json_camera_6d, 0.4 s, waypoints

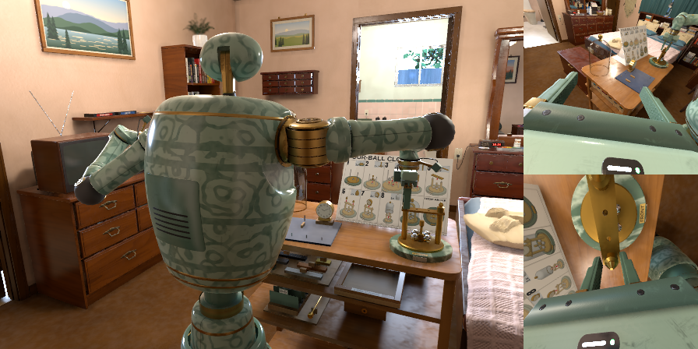R 488 98 1190, 2 97 23, -31 22 -92, 32. L -333 -107 1397, 93 16 33, 27 32 -91, 110. Base. Camera 537, -2 -97 -23
{"right": {"position": [0.488, 0.098, 1.190], "rotation": [0.951, 0.048, -0.305, -0.308, 0.224, -0.925], "gripper": 0.032}, "left": {"position": [-0.333, -0.107, 1.397], "rotation": [0.254, -0.934, -0.250, 0.269, 0.317, -0.910], "gripper": 0.110}, "base": [0.000, 0.000, 0.000]}

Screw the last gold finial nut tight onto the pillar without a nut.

{"right": {"position": [0.488, 0.098, 1.190], "rotation": [0.821, -0.148, 0.551, 0.570, 0.174, -0.803], "gripper": 0.032}, "left": {"position": [-0.333, -0.107, 1.397], "rotation": [0.254, -0.934, -0.250, 0.269, 0.317, -0.910], "gripper": 0.110}, "base": [0.000, 0.000, 0.000]}
